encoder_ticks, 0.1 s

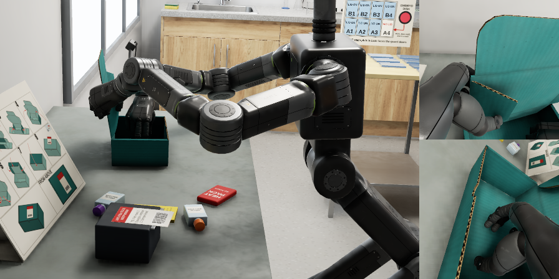R joints 63 29 -54 86 84 -76 -38, 511 -71 867, -1 0 -100, 14 99 0, 53, tips 15 13 125, 23 80 125, 6 81 125, -10 40 66, -21 39 59. L joints 80 37 -67 91 68 -54 78, 606 55 1003, 1 -71 -70, -99 -12 10, 22, tips 14 -16 124, 24 -53 125, 6 -53 125, -10 -40 65, -21 -39 59. Torso joints 253. Base. Camera 332 1827 1490, -1 -95 -30, -100 -1 4
2767,2380,1437,3025,2999,1180,1618,53,15,13,125,23,80,125,6,81,125,-10,40,66,-21,39,59,2954,2468,1288,3087,2817,1433,2931,22,14,-16,124,24,-53,125,6,-53,125,-10,-40,65,-21,-39,59,253,0,0,2048

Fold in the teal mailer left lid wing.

2755,2377,1429,3014,2996,1185,1608,54,15,17,125,24,81,126,6,90,128,-10,40,66,-21,40,59,2956,2463,1287,3083,2815,1433,2931,0,19,-57,111,19,-33,116,4,-38,115,-10,-40,62,-20,-39,56,253,0,0,2048
